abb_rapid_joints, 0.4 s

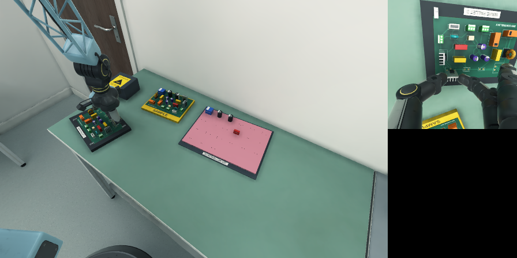R joints 13 40 11 116 -1 19 -50, 668 -12 60, 10 10 -99, 69 71 14, 19, tips 0 -22 176, 30 103 173, 0 21 178, -30 95 176. Torso joints 561. Camera 96 -399 674, 66 4 -75, 7 -100 1
MoveAbsJ [12.7,40.4,10.6,115.9,-1.0,19.0,-49.6], vmax, fine, tool0;
g_MoveTo 19.3;
Set_thumb [0.0,-21.5,175.5];
Set_index [30.3,103.4,173.1];
Set_middle [0.0,21.1,177.8];
Set_ring [-30.3,94.7,176.3];
Set_torso [561.2];

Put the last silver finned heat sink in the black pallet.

MoveAbsJ [12.6,41.1,10.4,115.8,-1.1,18.5,-49.5], vmax, fine, tool0;
g_MoveTo 4.5;
Set_thumb [0.0,-14.1,173.7];
Set_index [30.3,108.2,169.8];
Set_middle [0.0,10.6,173.7];
Set_ring [-30.3,94.6,176.4];
